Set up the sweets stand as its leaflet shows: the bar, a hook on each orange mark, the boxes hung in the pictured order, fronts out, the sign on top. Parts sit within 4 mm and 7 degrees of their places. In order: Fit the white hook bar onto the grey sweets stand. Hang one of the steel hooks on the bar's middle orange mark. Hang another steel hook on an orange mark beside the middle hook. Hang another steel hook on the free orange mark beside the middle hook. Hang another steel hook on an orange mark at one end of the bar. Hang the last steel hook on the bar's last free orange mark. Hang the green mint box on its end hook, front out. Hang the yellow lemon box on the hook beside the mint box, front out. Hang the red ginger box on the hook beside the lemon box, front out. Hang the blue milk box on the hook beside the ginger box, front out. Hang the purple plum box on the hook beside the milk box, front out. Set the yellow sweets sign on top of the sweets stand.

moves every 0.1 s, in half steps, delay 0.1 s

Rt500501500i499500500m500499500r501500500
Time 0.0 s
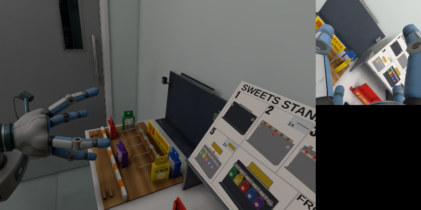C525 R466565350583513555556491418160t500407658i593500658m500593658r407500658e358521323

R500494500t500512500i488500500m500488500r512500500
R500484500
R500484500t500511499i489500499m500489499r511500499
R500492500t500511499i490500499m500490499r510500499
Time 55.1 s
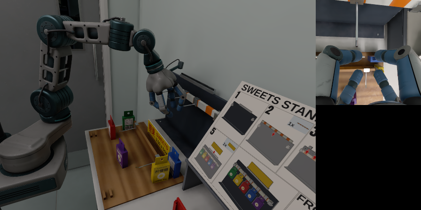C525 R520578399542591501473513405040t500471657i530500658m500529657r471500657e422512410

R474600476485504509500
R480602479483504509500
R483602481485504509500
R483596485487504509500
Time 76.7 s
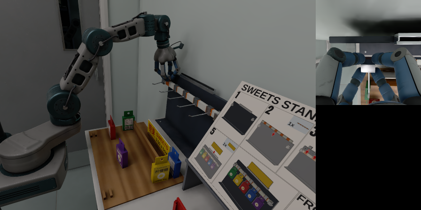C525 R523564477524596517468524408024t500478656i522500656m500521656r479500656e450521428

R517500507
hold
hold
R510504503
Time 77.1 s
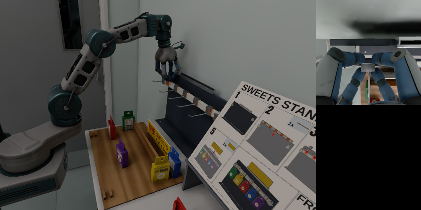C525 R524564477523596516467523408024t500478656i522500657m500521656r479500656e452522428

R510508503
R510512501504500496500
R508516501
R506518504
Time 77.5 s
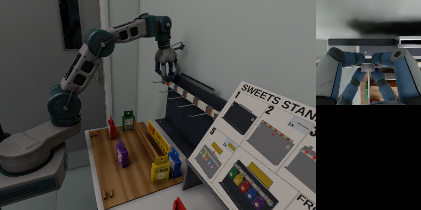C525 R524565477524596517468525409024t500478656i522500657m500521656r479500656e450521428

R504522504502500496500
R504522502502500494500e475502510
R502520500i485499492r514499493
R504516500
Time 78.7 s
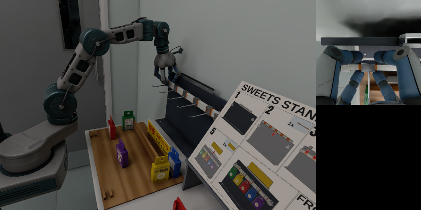C525 R524570477526595518468526409036t500472657i528500657m500527656r473500656e446521429

Rm500503501r497500501
R500496500t500499501r497500501
R498482498t500499501i501500501m500502501
R492466495t500493501i507500501m500507501r493500501
R481462491t500489500i511500500m500512500r489500500
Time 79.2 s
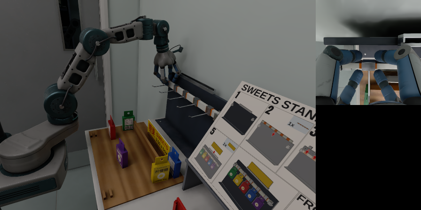C525 R523566476526595518468526409042t500469658i531500657m500530657r470500657e446520428

R467466488498502498500i510500500m500510500r490500500
R447474482494504496500
R422482474490504497500
R405490465488504497500
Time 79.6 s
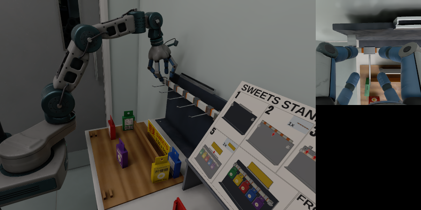C525 R512560473528595514467524409061t500460658i540500657m500540657r460500657e434517429

R401504459486506497500
R405532461480506501500
R411560467476506506500
R424582474475508510500
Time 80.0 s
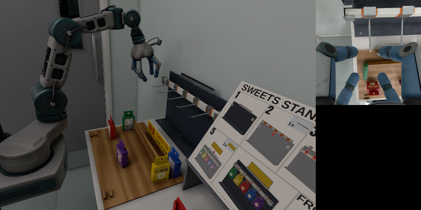C525 R493564466528596503464513408062t500460658i540500658m500540657r460500657e417514428

R434592475475510514500
R446598480477508516500
R453600485479508516500
R457596489479508514500
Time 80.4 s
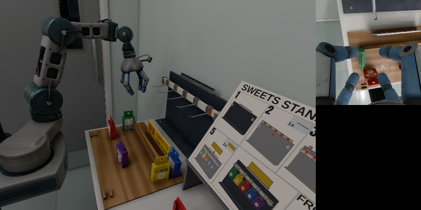C525 R480585461518597486458494410062t500460658i540500658m500540657r460500657e413515431

R465588493481508511500
R475570494487506511500
R484550495491504509500
R490526497
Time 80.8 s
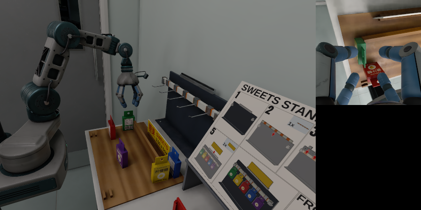C525 R474600459509596474455481413062t500460658i540500658m500540657r460500657e415518437

hold
R500498498
hold
hold
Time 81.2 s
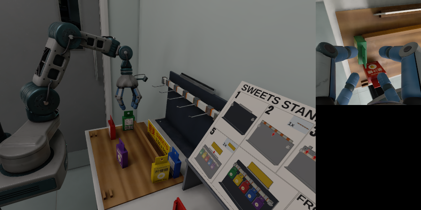C525 R474601459509596474455480413062t500460658i540500658m500540657r460500657e415518437

R500500500
R500510500
R498528500
R498542498
R498548498
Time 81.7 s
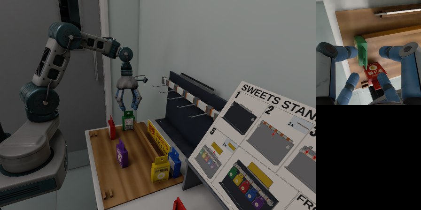C525 R474605459509596474455480413062t500460658i540500658m500540657r460500657e415519438

R500548498
R500542500
R500536500e503514508
R500534498
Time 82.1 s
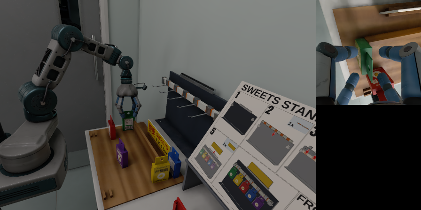C525 R473615459509596473455480413062t500460658i540500658m500540657r460500657e417522439

R500524500
R500512500
R500502500500498500500
hold
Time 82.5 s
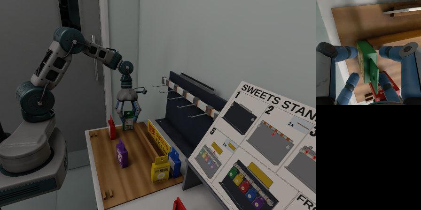C525 R473619459509596474455480413062t500460658i540500658m500540657r460500657e417523440

Rt500512500i488500500m500488500r512500500
hold
Rt500505500i495500500m500495500r505500500
Rt500504498i493500498m500494498r506500498
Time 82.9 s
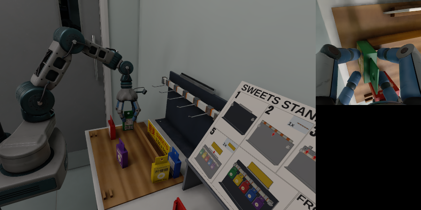C525 R473619459509596474455480413042t500470658i531500658m500531657r469500658e417523440

Rt500507497i490500496m500490496r510500496
Rt500508497i488500495m500488495r512500495
Ri490500496m500490496r510500496
Rr509500497
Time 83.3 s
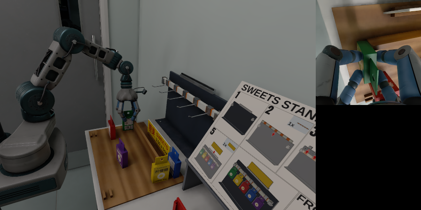C525 R473619459509596474455480413038t500472656i528500656m500528656r472500656e417523440

Rm500491497
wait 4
R502498498
hold
hold
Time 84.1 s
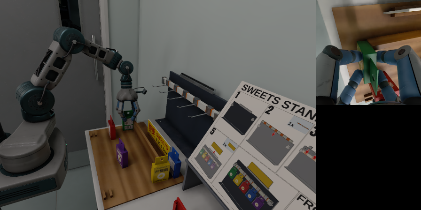C525 R474619459509596474455480413038t500472656i528500656m500528656r472500656e417523440

hold
R500476498
R500450498
R500436498
R502432500500498500500
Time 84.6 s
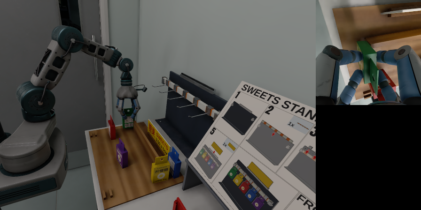C525 R473612459509596474456481413038t500472656i528500656m500528656r472500656e415520438

R502430500500490500500
R502426496502480502500
R504412496504460502500
R508402495506440502500
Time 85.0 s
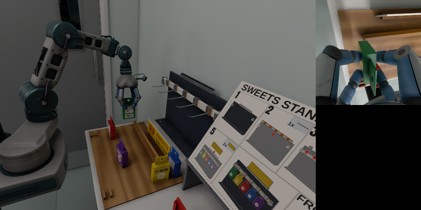C525 R474596458511597477466482408037t500472656i528500656m500528656r472500656e412515433

R510402495506428502500
R516412497506422500500
R528438502504418498500
R536466505500418498500
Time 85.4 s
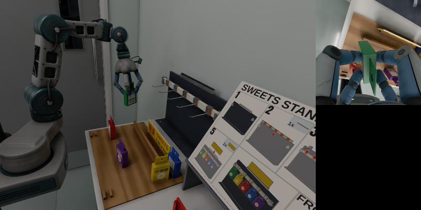C525 R477576458521597491519487403037t500472656i528500656m500528656r472500656e408511423

R547490511498418498500
R555506516498418496500
R557520516498422494500i492499498r509499497
R555530516498428494500
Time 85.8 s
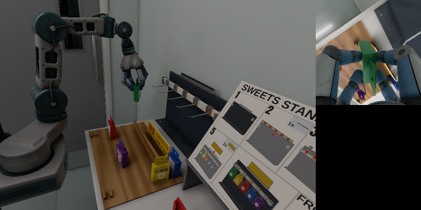C525 R487575461525597503571484431037t500472656i528500656m500528656r472500656e413511420

R547530515498444494500e531504506
R535524511498460496500
R517512507500478498500
hold
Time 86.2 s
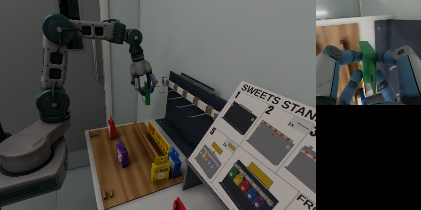C525 R496581464525596510591480462037t500472656i528500657m500528656r472500657e418511421

R502500500
Ri492499497r509499496
R502500502
R514500505
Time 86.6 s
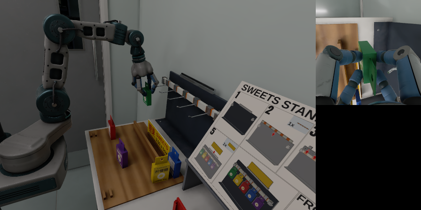C525 R497581464525596511591480463037t500472656i528500657m500528656r472500656e418511421

R527500512500498502500
R531502514
R525504510i492499497m499492497r509499497
R519504509i492499497m499492497r509499497
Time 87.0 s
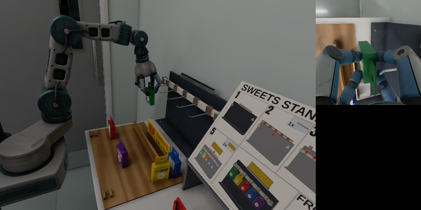C525 R502581467524597511591481464037t500472656i528500657m500528656r472500656e425513423

R517506507502498498500i492499497m499492497r509499497
R517506507i492499497m499492497r509499496
R515506507504500496500i492499497m499492497r509499496
R517504509505500490500i492499497m499492497r509499496
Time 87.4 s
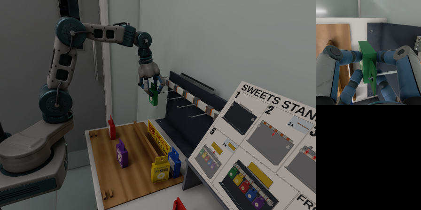C525 R505582468525596512592480465037t500472656i527500657m500528656r472500656e427513424

R519504509507500485500i492498497m499492497r509498497
R521500508508500479500i492498497m499492497r509498497
R523500510512500475500i492498497m499492497r509498497
R523498510514500473500i492498497m499492497r509498496
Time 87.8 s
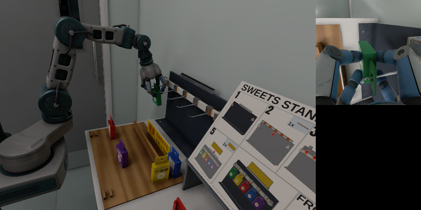C525 R510583470536592517589471463037t500472656i527500657m500528656r472500656e424513423

R521498510512500473500i492498497m499492497r509498496
R515502507509502481500i492498497m499492497r509498496
R508504503i492498497m499492497r509498496
R504502500502500496500i492498497m499492497r509498496
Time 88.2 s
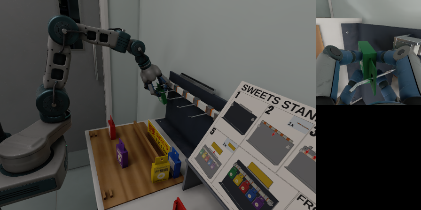C525 R514583473550583523583461460037t500472656i527500657m500528656r472500656e421512422

Ri492498496m499492497r509498496
R498500500i492498496m499492497r509498496
Ri492498497m499492497r509498496
Rt500506498i492498497m499492497r509498496
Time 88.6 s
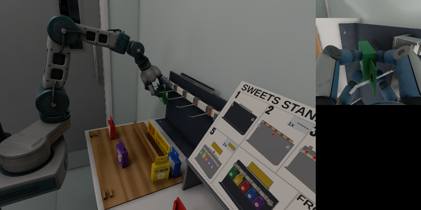C525 R514583473551583524583460460037t500472656i527500656m500528656r472500656e420512422

Ri492498497m499492497r509498496
Rt500503499i496499499m499496499r505499499
Rt500499500i499500500m500499500r500500501
Rt500498500i502500500m500502500r498500500
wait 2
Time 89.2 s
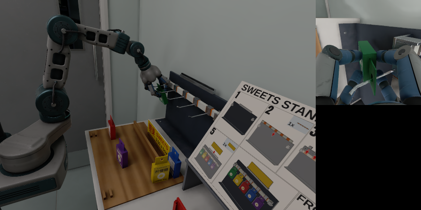C525 R514583473551583524583460460040t500470656i529500656m500529656r470500657e420512422

hold
Rt500493500i507500500m500507500r493500500
Rt500491501i509500501m500509501r491500501
Rr492500501
Rt500498501i503500501m500503501r497500501
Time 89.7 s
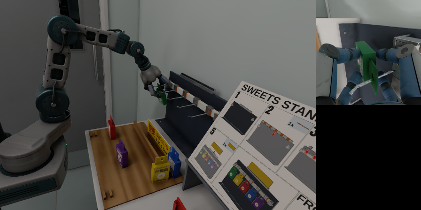C525 R515583473551583524583460460054t500463657i536500657m500536657r464500657e420512422

hold
hold
hold
hold
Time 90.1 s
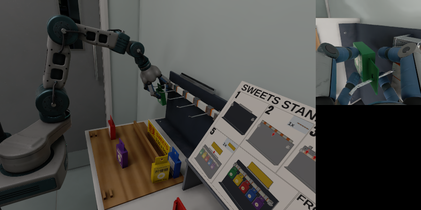C525 R515583473551583524583460460057t500462658i538500658m500538658r462500658e420512422

R496498498t500498500i502500500m500502500r498500500
R492498497
R490498495t500499500i501500500m500501500
R492498495
R492494495r501500500
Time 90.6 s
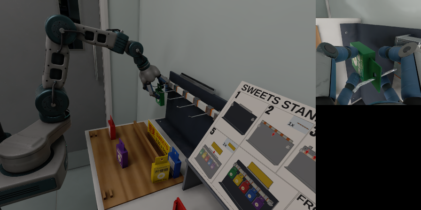C525 R513583472551583524583460460060t500460658i539500658m500539658r460500658e419512421

R492490497r501500500
R492482497
R494474496
R496464498
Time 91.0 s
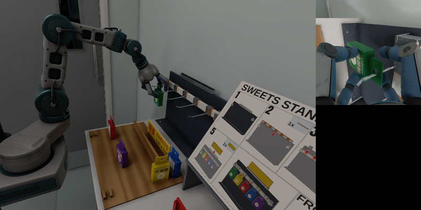C525 R511580471551583524583460460060t500461658i539500658m500539658r461500658e416511420

R498458498
R498456498
R498460498
R500476500
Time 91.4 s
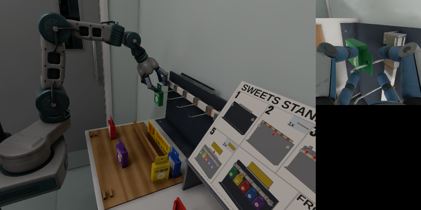C525 R510571471551582524583460460060t500461658i539500658m500539658r461500658e415511419

hold
R500500500
hold
R498498496500500502500t500499500i501500500m500501500r499500500
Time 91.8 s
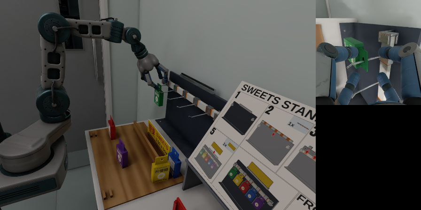C525 R510569471551583524583460460060t500461658i539500658m500539658r461500658e415511419

R490494479
R481486457500500504500
R469478434502498506500
R464476418502498506500
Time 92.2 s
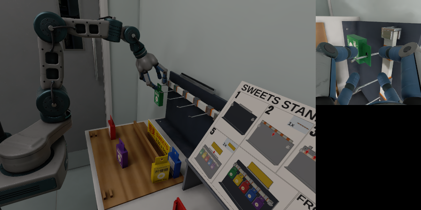C525 R507567465549584524584462460062t500460658i540500658m500540658r460500658e410510414

R461474409503498508500
R459472405501498510500
R462476401501498510500e466510497
R466482400503498512500
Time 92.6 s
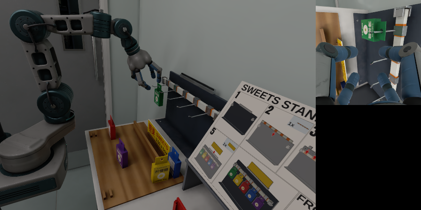C525 R499562445545585526586467461062t500460658i540500658m500540658r460500658e399511410

R470490398503498514500
R480498393501498516500
R486510393501498520500
R494520394502498522500
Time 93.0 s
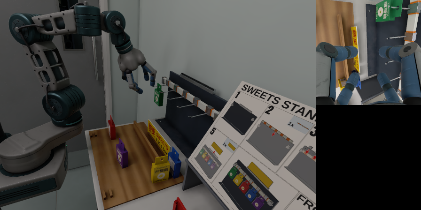C525 R493560424538588528589474461062t500460658i540500658m500540658r460500658e407513413

R506532395502498524500
R516542398502498524500
R525552406502498524500
R532560415500500524500
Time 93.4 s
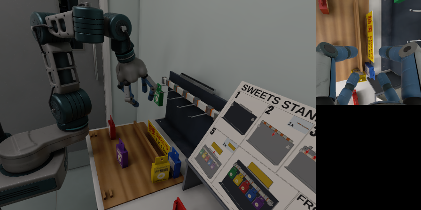C525 R494567402523593530592489462062t500460658i540500658m500540658r460500658e425510403

R539566425498500524500
R543570433498502524500
R550574438498502522500
R552576444498502520500
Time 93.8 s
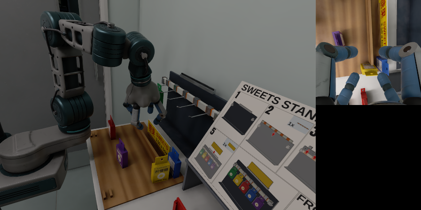C525 R501582386506595530592507462062t500460658i540500658m500540658r460500658e441511390

R550572450495502518500
R547566456495502516500
R538552467497502512500
R528538476497502508500
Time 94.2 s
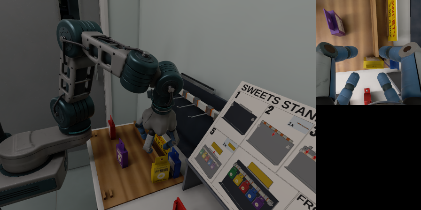C525 R511597376492595529590519462062t500460658i540500658m500540658r460500658e457516380

R515518487
R506504498498500500500
hold
hold
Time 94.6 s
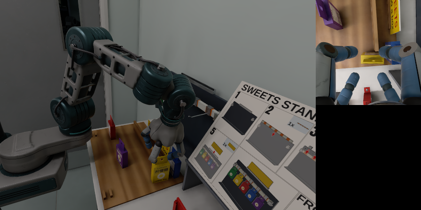C525 R514600374489595528590522461062t500460658i540500658m500540658r460500658e460517378

R502520500e501510508
R502538500e505516510
R500548500500502498500
R500550500
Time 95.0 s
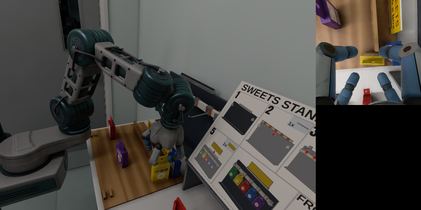C525 R514606374489595528590522461062t500460658i540500658m500540658r460500658e461520380

R500546500
R500540500
R502534500
R500530500
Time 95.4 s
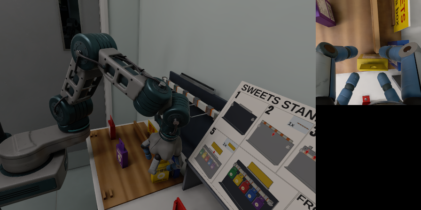C525 R514615374490595528589521460062t500460658i540500658m500540658r460500658e463522380

R500518500
R500506500
hold
Rt500507500i493500500m500494500r506500500
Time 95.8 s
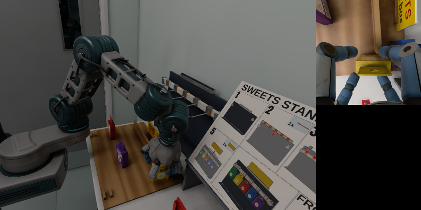C525 R514619374490595528590521461062t500460658i540500658m500540658r460500658e463523380

Rt500513500i487500500m500488500r512500500
Rt500506500i494500500m500494500r506500500
Rt500504498i493500498m500493498r507500498
Rt500507497i489500496m500488496r512500496
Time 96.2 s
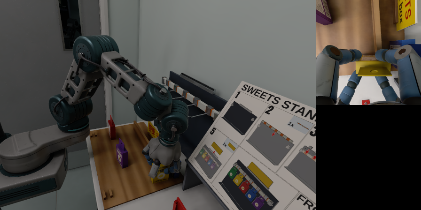C525 R514619374490596528589521460044t500469657i531500657m500532657r469500657e463523380

Rt500510497i486500495m500486495r514500495
Rt500508498i489500496r511500496
hold
hold
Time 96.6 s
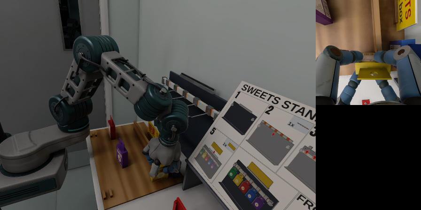C525 R514619374490596528589521460036t500473656i527500656m500528656r472500656e463523380

R500476500
R500452500
R500436500
R498434504500502500500
